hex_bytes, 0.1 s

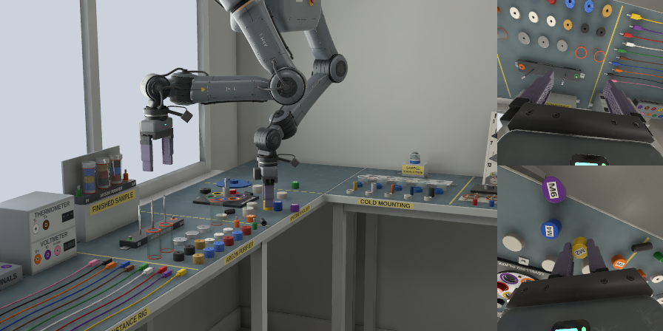R 58 622 2546, 0 100 0, 13 0 -99, 28. L -251 416 2158, 0 100 0, -42 0 -91, 94. Base. Camera 662, 0 19 98, 100 1 0

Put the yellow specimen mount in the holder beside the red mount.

77E7127838057FE7AFFEB800800800800800800000800800800
